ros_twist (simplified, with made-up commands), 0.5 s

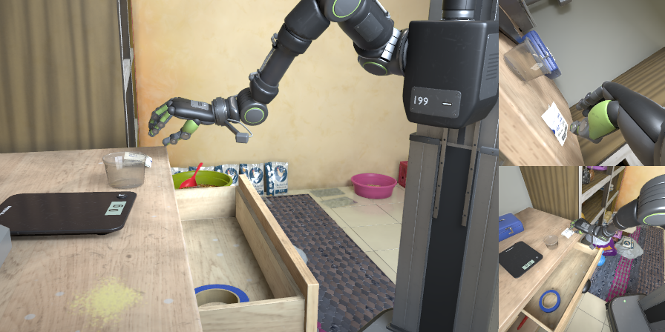R 496 -448 225, 40 -59 -70, 67 -33 66, 22, tips 16 31 113, 25 70 114, 6 69 114, -11 70 111, -28 71 99. Camera 1149 438 473, -70 -66 -28, -69 73 0

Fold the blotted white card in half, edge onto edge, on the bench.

twist: {linear: {x: 0.032, y: -0.006, z: -0.001}, angular: {x: 0.67, y: 0.12, z: -0.02}}
gripper: {position: 0.015}
thumb: {thumb_x: 0.000, thumb_y: 0.005, thumb_z: -0.001}
index: {index_x: 0.000, index_y: -0.007, index_z: 0.000}
middle: {middle_x: 0.000, middle_y: -0.006, middle_z: 0.000}
ring: {ring_x: 0.000, ring_y: -0.011, ring_z: 0.000}
little: {little_x: 0.000, little_y: -0.010, little_z: 0.000}
